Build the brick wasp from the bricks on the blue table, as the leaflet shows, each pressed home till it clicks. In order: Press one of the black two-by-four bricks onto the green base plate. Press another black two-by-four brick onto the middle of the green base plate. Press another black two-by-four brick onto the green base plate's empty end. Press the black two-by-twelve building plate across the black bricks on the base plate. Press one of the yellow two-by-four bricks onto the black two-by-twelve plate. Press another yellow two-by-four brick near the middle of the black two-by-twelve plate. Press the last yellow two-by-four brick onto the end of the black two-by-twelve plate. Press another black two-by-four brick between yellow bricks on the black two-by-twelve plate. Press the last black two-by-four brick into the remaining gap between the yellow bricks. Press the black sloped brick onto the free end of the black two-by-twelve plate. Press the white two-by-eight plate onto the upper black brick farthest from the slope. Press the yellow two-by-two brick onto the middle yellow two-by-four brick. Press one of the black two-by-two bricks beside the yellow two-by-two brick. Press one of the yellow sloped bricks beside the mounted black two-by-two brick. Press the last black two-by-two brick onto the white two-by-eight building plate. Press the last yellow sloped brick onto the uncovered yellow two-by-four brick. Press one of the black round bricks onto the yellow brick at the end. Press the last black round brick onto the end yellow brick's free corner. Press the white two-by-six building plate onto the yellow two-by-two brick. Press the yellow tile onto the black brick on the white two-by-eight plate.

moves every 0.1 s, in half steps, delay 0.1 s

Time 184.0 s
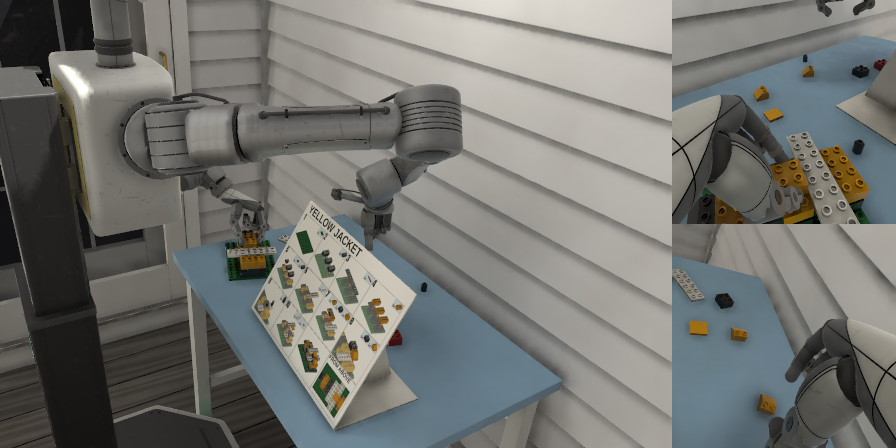C527 R529665552500600500523500597026t515522622i517580624m507547580r489543572e537562461 L452688589512586451402501478013t515469634i517428635m507452568r489454560e335643628

Lt504464485
Lt504464485
Lt503472490i505528490
L498502499t501490498i501510498
L499498497t500501500i499500500
L499496497i499500500
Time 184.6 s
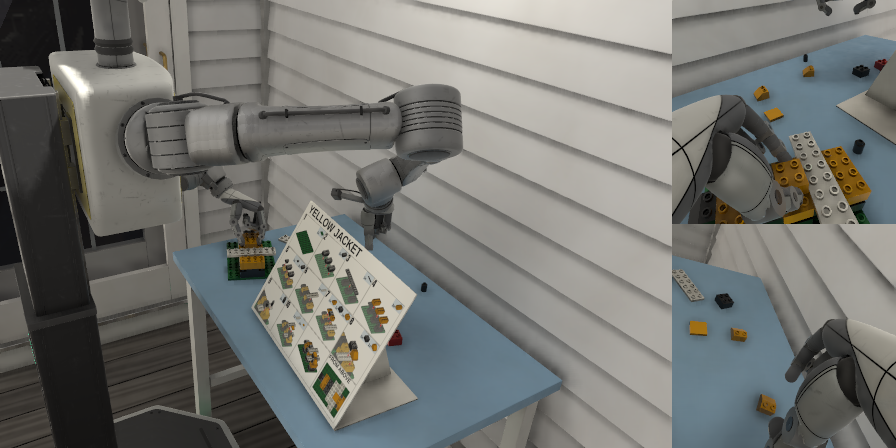C527 R529665552500600500523500597026t515522622i517580624m507547580r489543572e537562461 L452688590512586451402501478013t515469634i519427636m507452568r489454560e335643627

L500492500t500501500i499500500
L500476500i499500500
L507462503500496500500t500502499i499498499
L529468518502490501500t499507499i500494499m500501504r500501503
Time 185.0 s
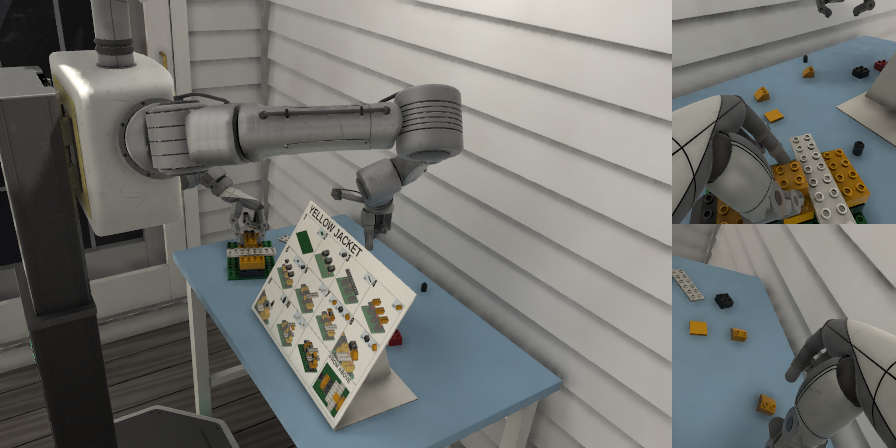C527 R529665552500600500523500597026t515522622i517580624m507547580r489543572e537562461 L452686590512586451402501478017t515472634i517426636m507452568r489454560e335642628

L555482534500482500500t499510500i500490500m500501507r500502506
L574494546500472500500t498510500i500489500m500502508r500503507
L581500550500466500500i500494500m500500507r500501506
L582504553502464501500i500498500m500500505r500500505
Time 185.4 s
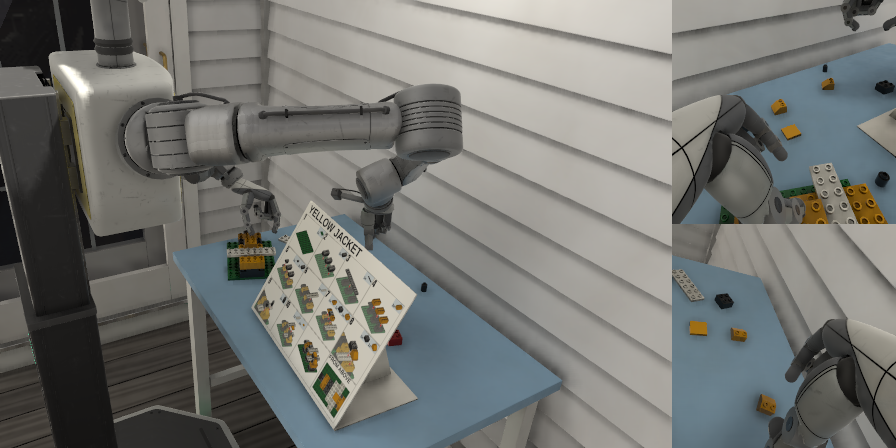C527 R529665552500600500523500597026t515522622i517580624m507547580r489543572e536562461 L462682596517586452406500467030t513481634i516416635m507453575r489456566e342647628

L579506550503462499500
L579508550503460499500m500500502r500500502e576550462
L580508548500462500500
L580508548502464501500t500500501
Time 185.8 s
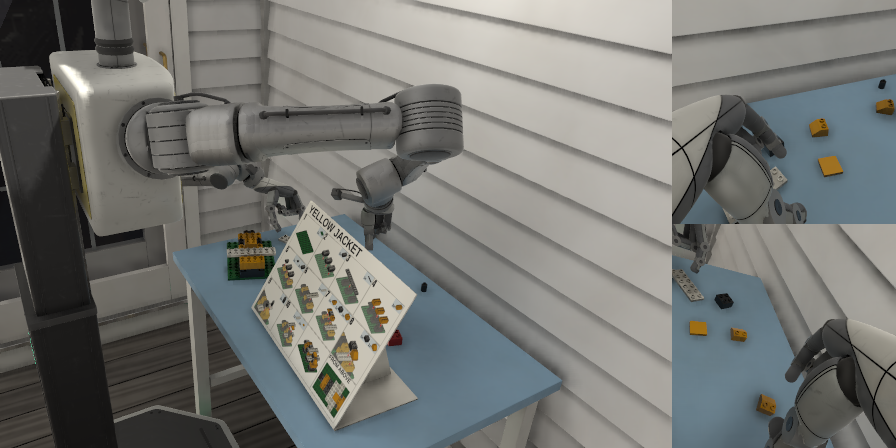C527 R529665552500600500523500597026t515522622i517580624m507547580r489543572e537562461 L479683607529586459418500443034t513484633i516414635m507453580r489456571e357658621

L578508547502466501500
L569508541503472499500
L556510536503478499500
L536516523503486499500
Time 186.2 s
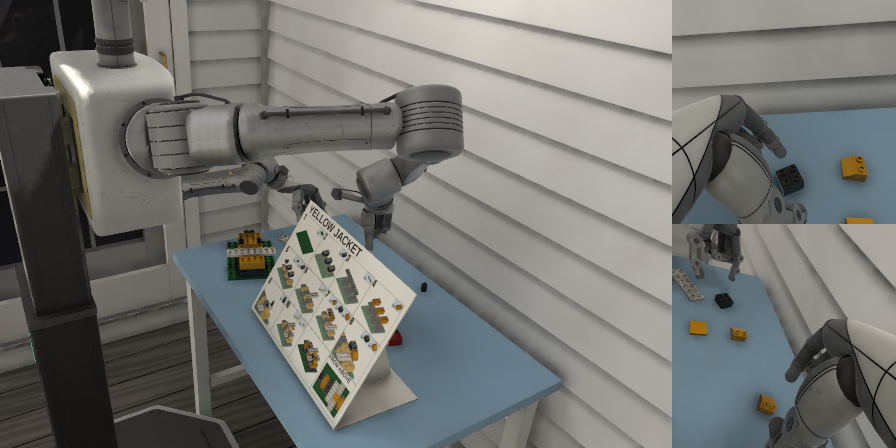C527 R530665552500600500523500597026t515522622i517580624m507547580r489543572e536562461 L496685617537586466432499426034t513484634i516414635m507453580r489456571e373664616

L521520513501492498500
L507516505
R496498498 L501508503
hold
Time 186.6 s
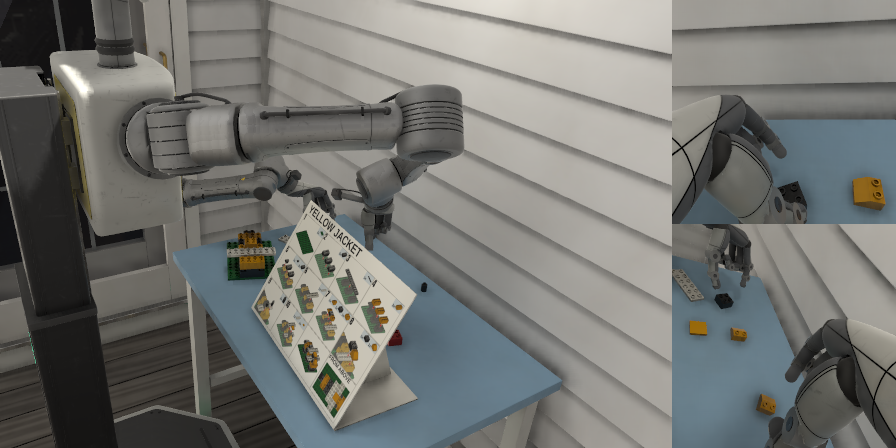C527 R529665552500600500523500597026t515522622i517580624m507547580r489543572e536562460 L502688620539586468437500422034t513484634i516414635m507453580r489456571e379665613

hold
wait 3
L497498501
hold
hold
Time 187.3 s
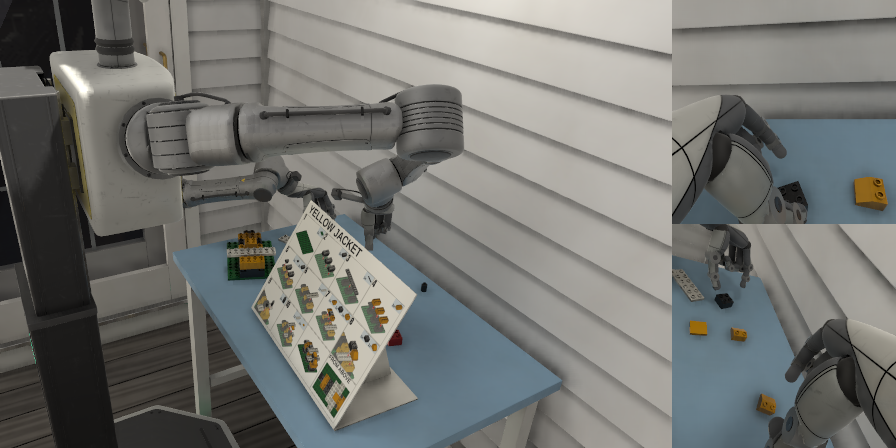C527 R529665552500600500523500597026t515522622i517580624m507547580r489543572e536562460 L502689621539586469437500422034t513484634i516414635m507453580r489456571e379665613

hold
L497516497500498500500t501498500i500503500
L497532497t501497500i500505500
L499542497t501496500i500505500
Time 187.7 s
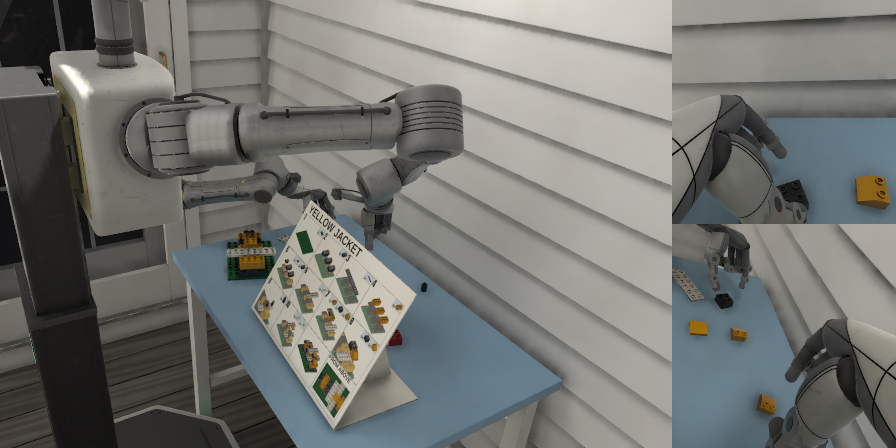C527 R529665552500600500523500597026t515522622i517580624m507547580r489543572e536562460 L501691621540586469438500422032t513483634i516416635m507453580r489456571e378666612

L501540498500498500500i500505500e502504490
L499534497t501496500i500505500
L498526499t501496500i500505500
Lt501496500i500505500
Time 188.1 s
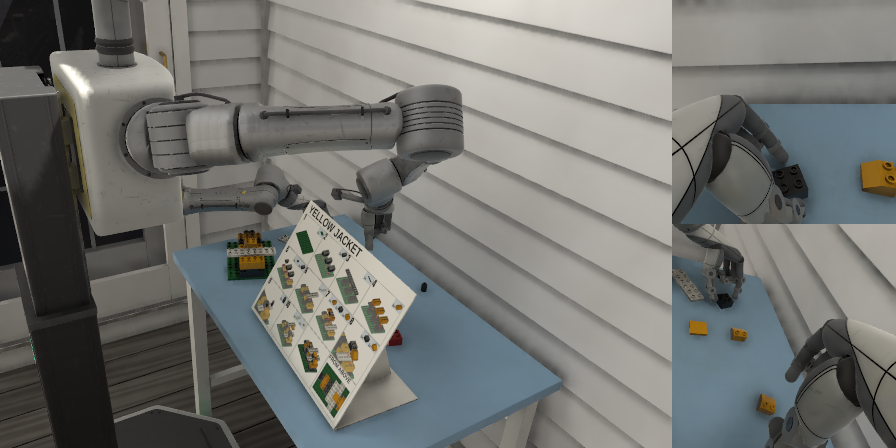C527 R529665552500600500523500597026t515522622i517580624m507547580r489543572e536562460 L502699620540586469439500421025t514478634i517422635m507453580r489456571e378667609

L498504499t501495500i500505500
Lt501495500i500505500
Lt501495500i500505500
Lt500498500i499503500
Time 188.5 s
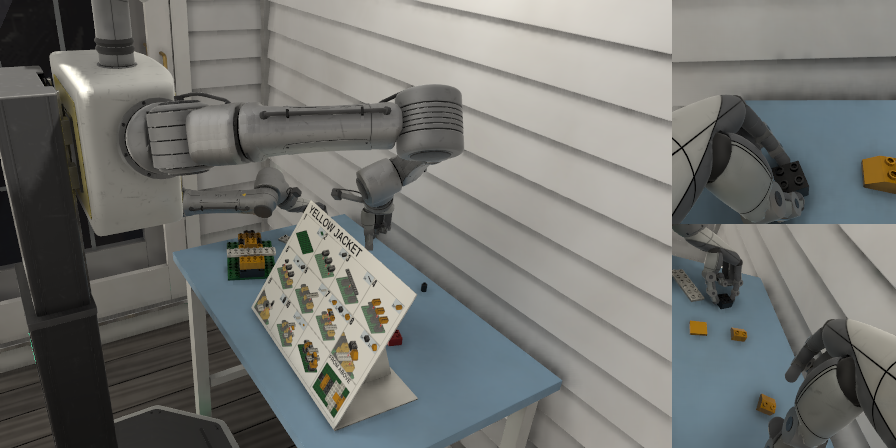C527 R529665552500600500523500597026t515522622i517580624m507547580r489543572e537562460 L502700620540586469439500421016t515473634i517428636m507453580r489456571e378667608

L498494499t501487497i502513496m500500498r500500499
L496478498500502500500t502473491i504527490m500500496r500500497
L493458497500504500500t504462484i506536483
L474446489500510500500t504463485i506534484m500500497r500500497
L452444480500518500500t504463485i507536484m500500497r500500497
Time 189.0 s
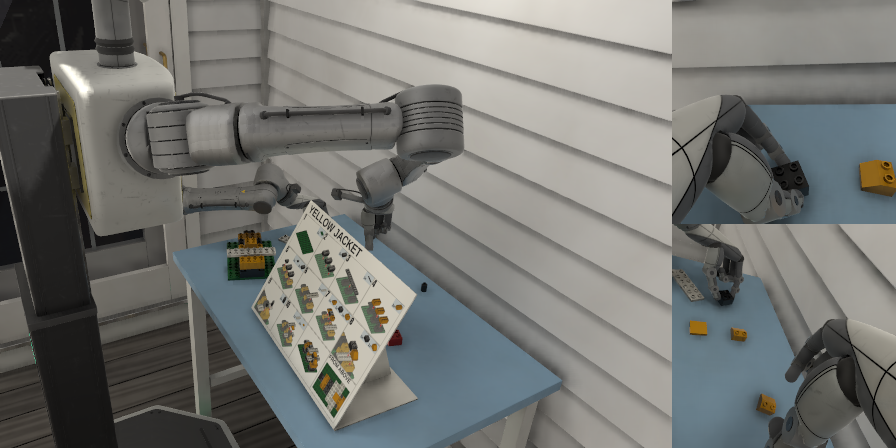C527 R529665552500600500523500597026t515522622i517580624m507547580r489543572e537562460 L501696620539586469438500422013t515471634i517430635m507453577r489456569e377667610

L428450470500528500500t504464485m500500497r500500497
L413456464500536500500t504464485i506536483m500500497r500500497
L407462462500538500500t504464485m500500497r500499497e415446565
L409466463499540502500t504464485m500500497r500499497e419436566
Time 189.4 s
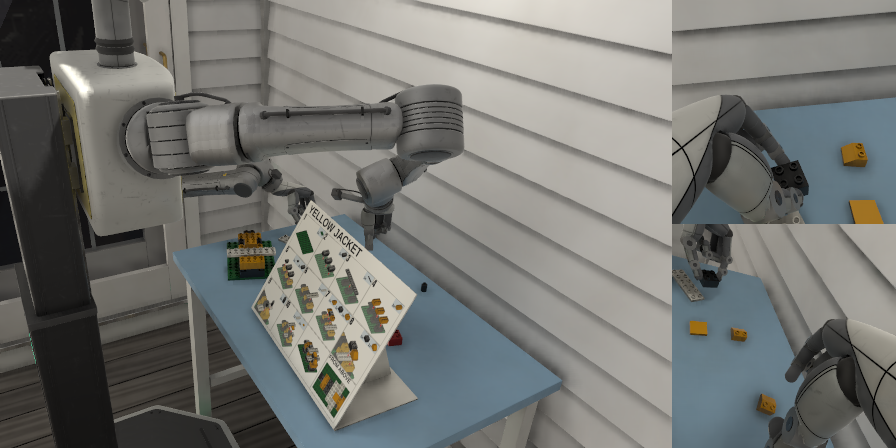C527 R529665552500600500523500597026t515522622i517580624m507547580r489543572e536562460 L488686615534587463425501433013t515470634i516429635m507453573r489456565e365661618

L412470462497540501500t504464485i506537483m500500497r500499497e425428562
L412472462497540501500t504464485m500500497r500499498
L412472462498538499500t504464485m500499498
L414474462498536499500t503464485r500498499
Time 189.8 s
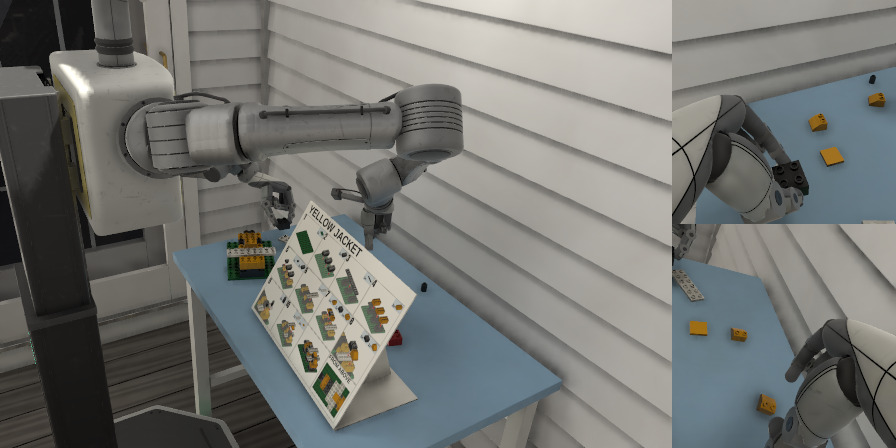C527 R529665552500600500523500597026t515522622i517580624m507547580r489543572e536562460 L470680607522587456410500456013t515470634i517429635m507453569r489455561e348648630

L419480465499530502500t504464485m500499499
L432488470499522502500t504464485
L455504477497514501500t504464485
L475520488497508501500t504464485
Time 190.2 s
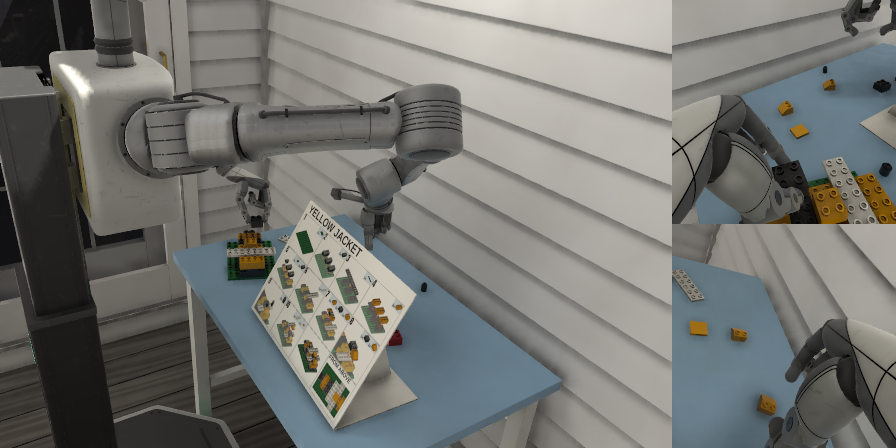C527 R529665552500600500523500597026t515522622i517580624m507547580r489543572e537562460 L453676600513587452403500475013t515470634i517429635m507452568r489453560e335634636

L490518494t503464485
L494508498500502500500t503464485
L498502499t503464485
L498500499t503464485
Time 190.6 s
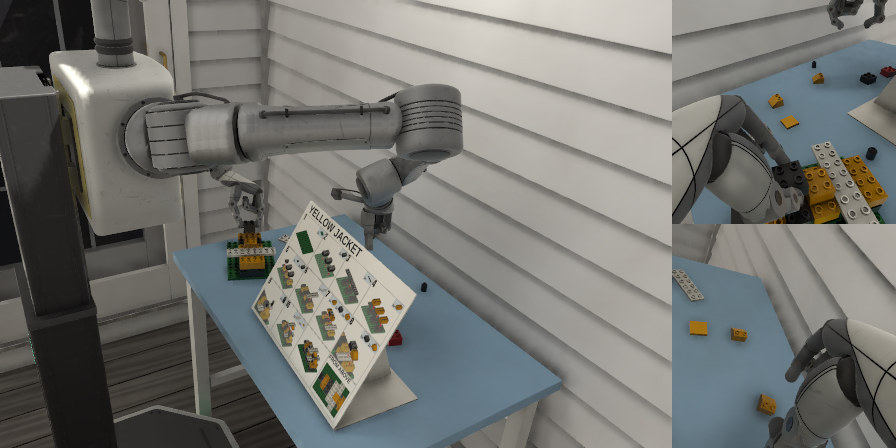C527 R529665552500600500523500597026t515522622i517580624m507547580r489543572e537562461 L450679598511587451402500479013t515470634i517429635m507452568r489453560e333632636

Lt503464485
Lt503464485
Lt503464485
L503504499501502498500t503464485
L503512497501504498500t503464485
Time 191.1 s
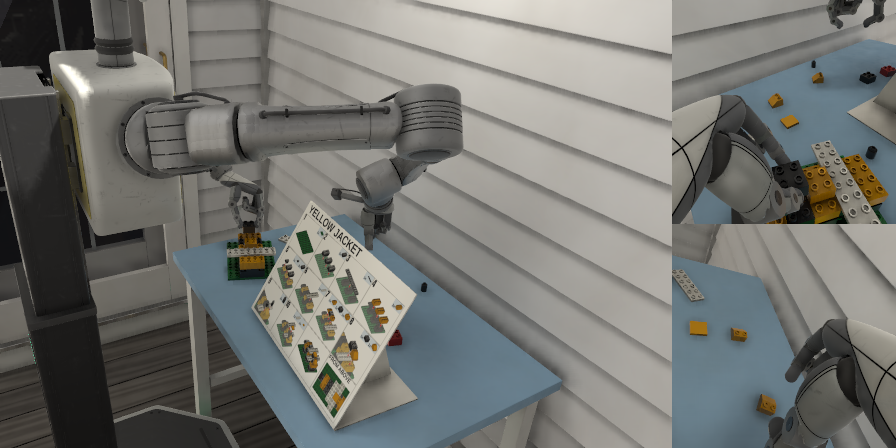C527 R529665552500600500523500597026t515522622i517580624m507547580r489543572e537562461 L450679598511587451402500479013t515470634i517429635m507452568r489453560e333632636

L503524497t503464485
L502532496t503464485
L500526496t503464485
L499514493t503464485
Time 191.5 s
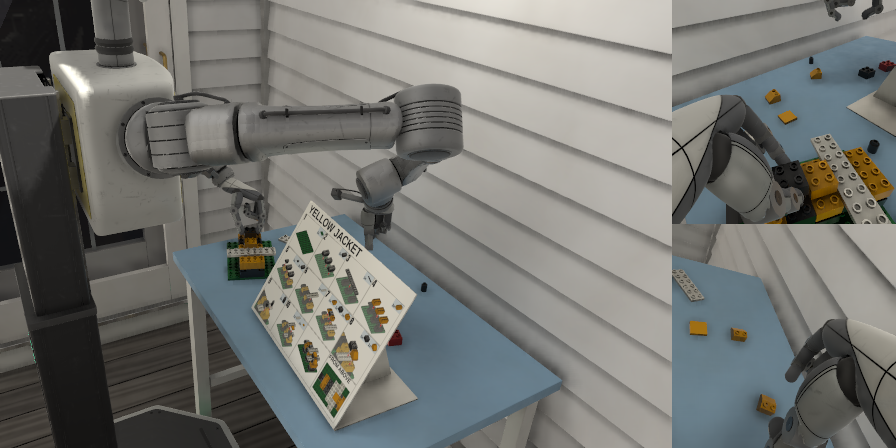C527 R529665552500600500523500597026t515522622i517580624m507547580r489543572e537562461 L451685598510587451402501481013t515470634i517429635m507452568r489453560e334634635

L498506495t503464485
L499504497t503464485
L499502497t503464485
L497502497t503464485
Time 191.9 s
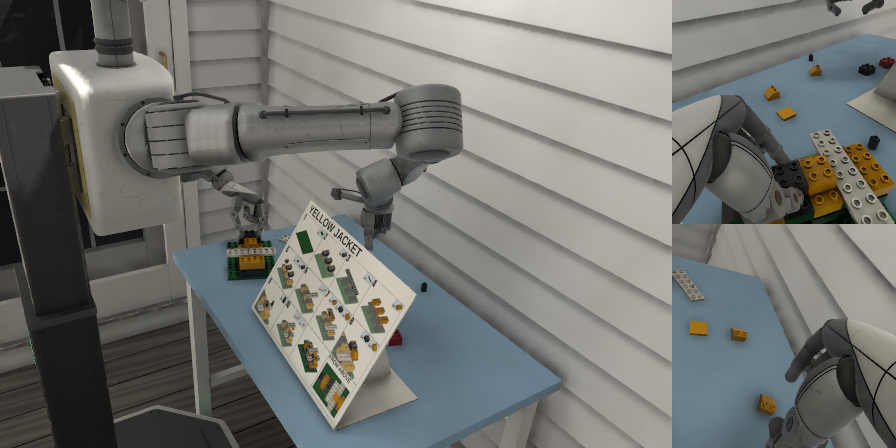C527 R529665552500600500523500597026t515522622i517580624m507547580r489543572e537562460 L451686597510587451402501481013t515470634i517429635m507452568r489453560e334636633

L497504497t503464485
L498508499t503464485
L498514499t503464485
L498518499t503464485
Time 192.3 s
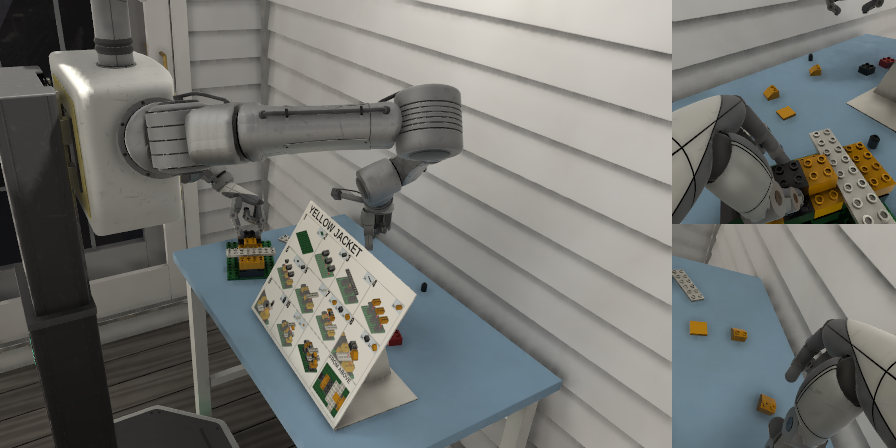C527 R529665552500600500523500597026t515522622i517580624m507547580r489543572e537562461 L451687597511587451402501481013t515470634i517430635m507452568r489453560e334636633

L499518497500500500500t502464485
Lt502464485
L498508499t504463485
L498502499t504463485
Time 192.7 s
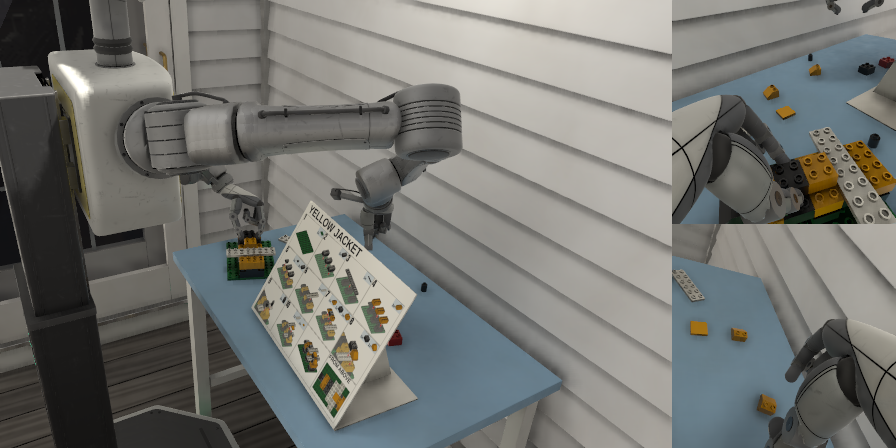C527 R529665552500600500523500597026t515522622i517580624m507547580r489543572e537562461 L451688597511586451402502481013t515470634i517430635m507452568r489453560e334636633

Lt504464485
Lt504463485
Lt504463485
Lt504463485
Lt503472490i505528489
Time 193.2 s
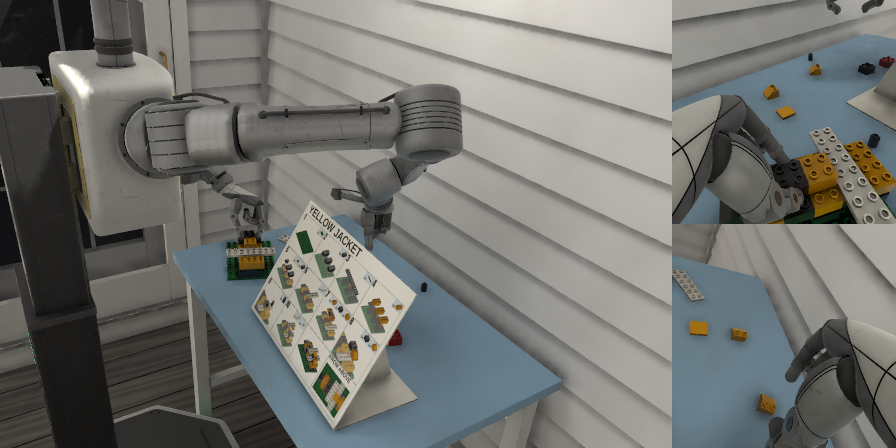C527 R529665552500600500523500597026t515522622i517580624m507547580r489543572e537562461 L451688597511587451402501481013t515470634i517430635m507452568r489453560e334636633

L499500497t501490498i501510498
L499498497t500501500i499500500
L498494499i496500499
L500492500t500501500i499500499
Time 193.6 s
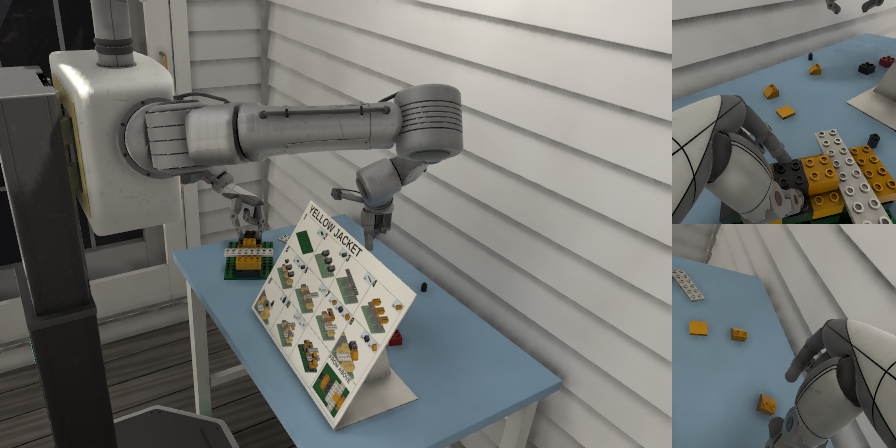C527 R529665552500600500523500597026t515522622i517580624m507547580r489543572e537562461 L451688597510587451402501481016t515472634i518428636m507452568r489453560e334636633

L503476499i499500500
L513460499t500502500i499498500
L543464500502498501500t499506500i499494500m500501504r500501503
L575482503502496501500t499508500i500491500m500502507r500503507
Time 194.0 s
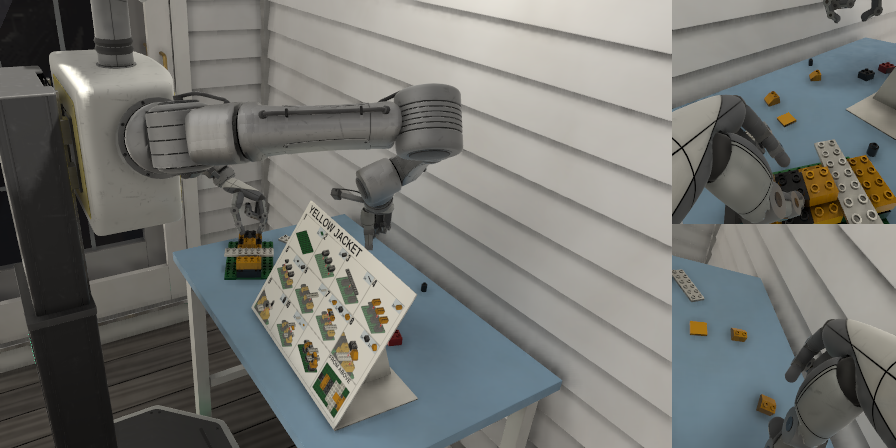C527 R529665552500600500523500597026t515522622i517580624m507547580r489543572e537562460 L453683597511587451402501481019t515474634i517426636m507452568r489453560e335635634

L601496502504494502500t499509500i500489500m500502508r500503507
L610502502504492502500i500493500m500500507r500502506
L614504501506490500500m500499505r500501504
L611504502506488500500r500500503
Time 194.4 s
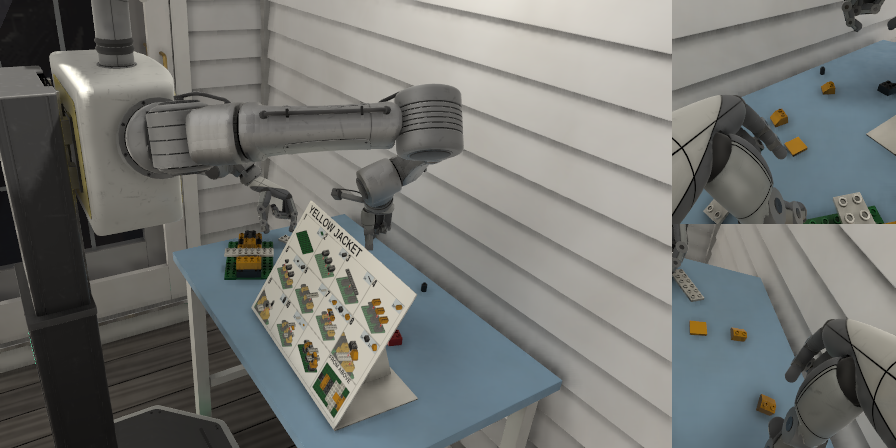C527 R529665552500600500523500597026t515522622i517580624m507547580r489543572e537562461 L473682598512588453403500476033t513483634i516415636m507454577r489456569e353644635

L611506503506488500500m499500502
L613506503506490500500r500500501
L611508504506490500500m500500501
L604508504506490500500
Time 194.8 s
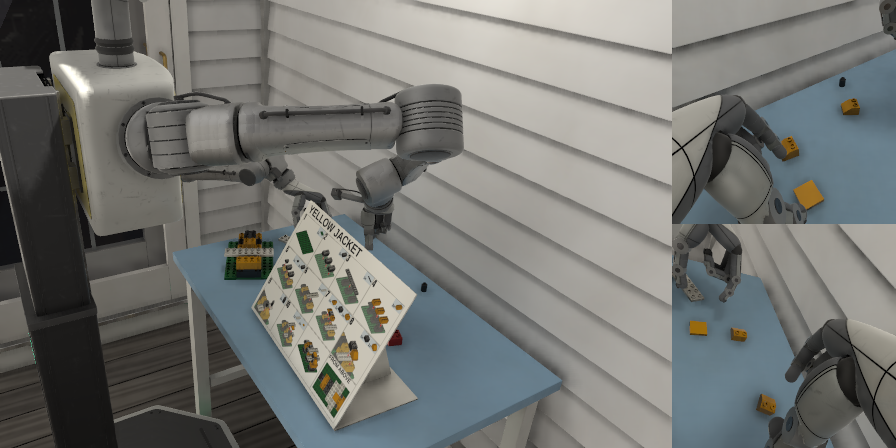C527 R529665552500600500523500597026t515522622i517580624m507547580r489543572e537562460 L497684599513589457405500470034t513484634i516415636m506453580r489457571e377652632

L592508503
L576508503504494500500
L550516503
L527522502
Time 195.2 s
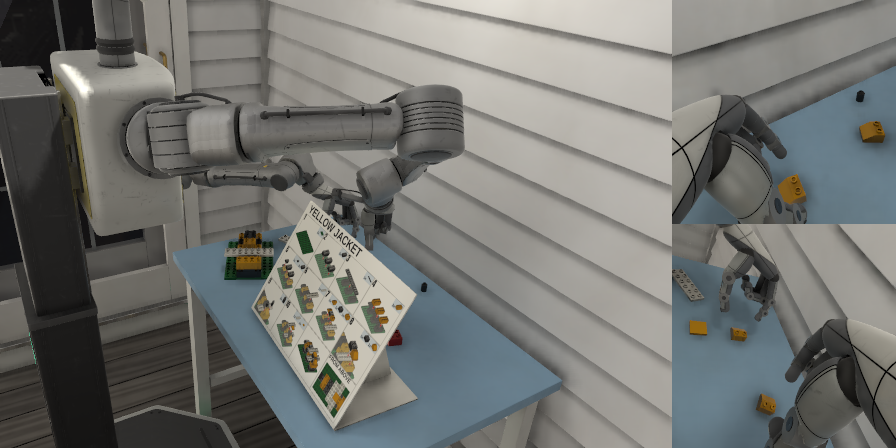C527 R530665552500600500523500597026t515522622i517580624m507547580r489543572e536562460 L515686600514591460406500465034t513484634i516415636m507453580r489457571e396653628

L510518502
hold
L498500499
hold
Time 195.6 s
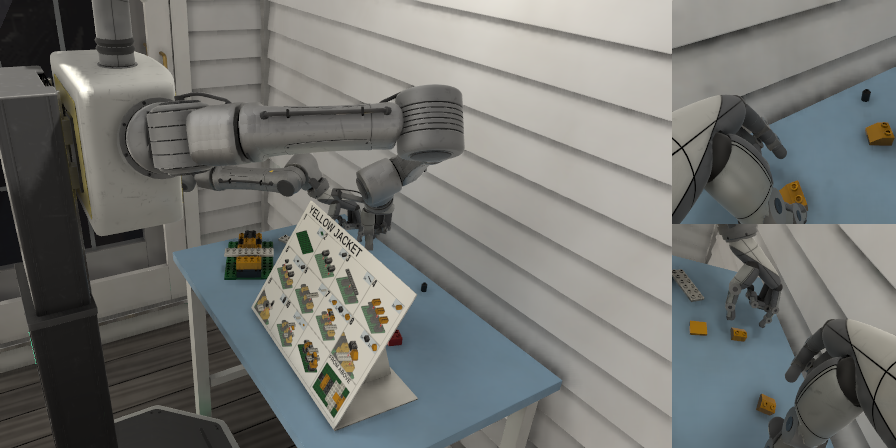C527 R529665552500600500523500597026t515522622i517580624m507547580r489543572e536562460 L518689601515591461406500465034t513484634i516415636m507453580r489457571e399654626

hold
hold
L497516501t501497500i500504500
L497532503t501496500i500505500
L497542503i500505500
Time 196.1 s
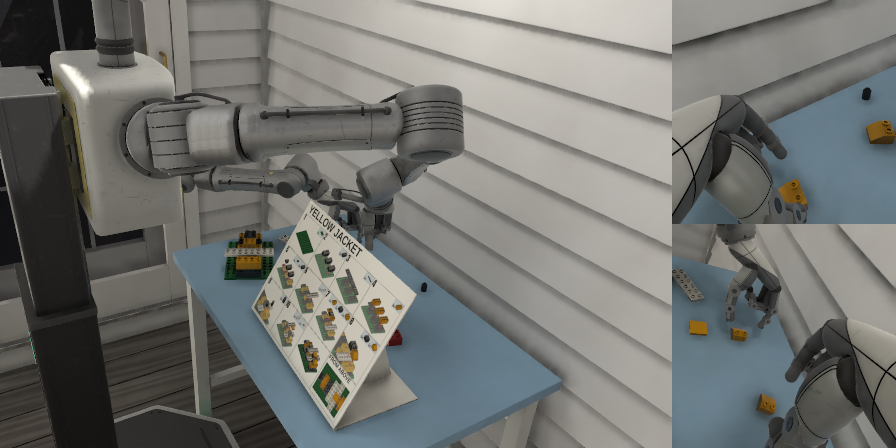C527 R529665552500600500523500597026t515522622i517580624m507547580r489543572e536562460 L518691601515591461406500465032t513483634i516417636m507453580r489457571e399655625

L497542501t501497500i500506500
L496536500t501497500i500506500
L496526498t501497500i500506500
L498512499t501496500i500506500
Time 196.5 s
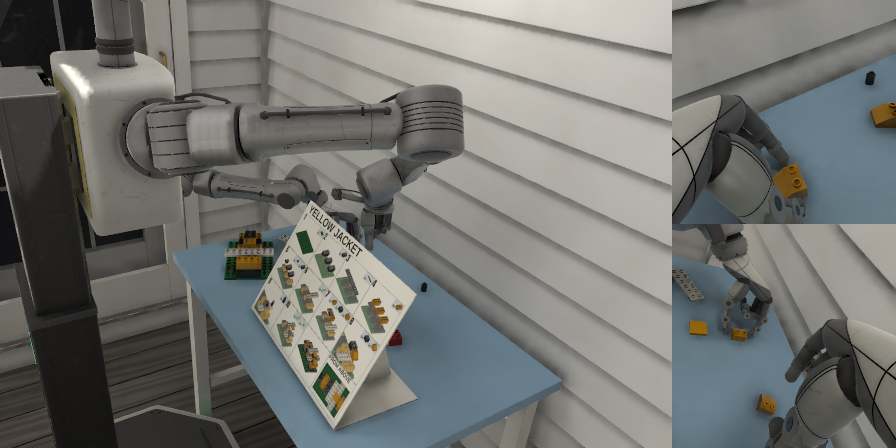C527 R529665552500600500523500597026t515522622i517580624m507547580r489543572e536562460 L518699601515591461406500465024t514479634i517424636m507453580r489457571e398657622

Lt501496500i500506500
Lt501496500i500506500
Lt501496500i500506499
Lt500494499i500507498
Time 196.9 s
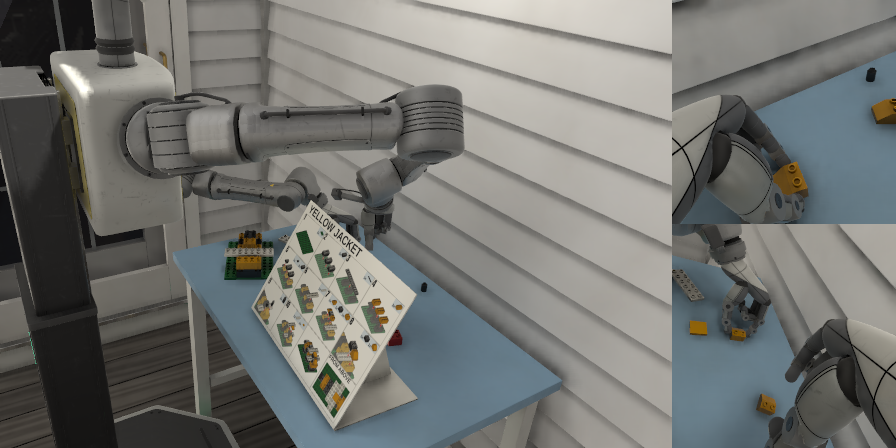C527 R529665552500600500523500597026t515522622i517580624m507547580r489543572e536562460 L518700601515591461406500465018t514475634i517430636m507453580r489457571e398657622

L498494499t501480495i503520493m500500497r500500498
L498478499t503466488i506532486r500500497
L494460500t504463486i507535483m500500496r500500497e502486520
L471450501500502500500t504462486i507536483m500500497r500500497
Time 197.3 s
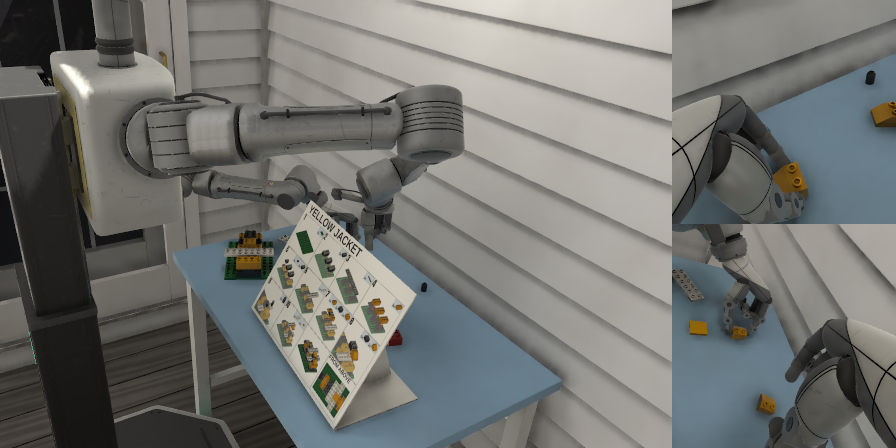C527 R529665552500600500523500597026t515522622i517580624m507547580r489543572e536562460 L518698601515591461406500465015t515473634i516432635m507453578r489457569e398657622

L446448504499506502500t504463486m500500497r500500497
L420452504497510501500t504463486m500500497r500500497
L404458506500512500500t504463486m500500497r500500497
L396468507500512500500t504463486m500500497r500499497
